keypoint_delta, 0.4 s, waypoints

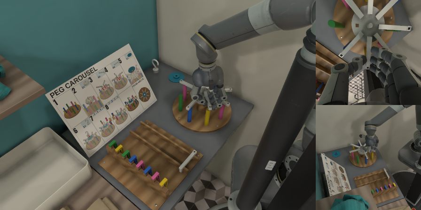R 173 706 713, 12 99 2, 99 -12 8, 5, tips 0 -15 175, 30 14 178, 0 14 178, -30 14 177. Base. Camera 847, -3 71 70, 100 4 0

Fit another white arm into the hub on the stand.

R500510499506500502496501501t500529484i500484493m500483493r500485493 B500500500
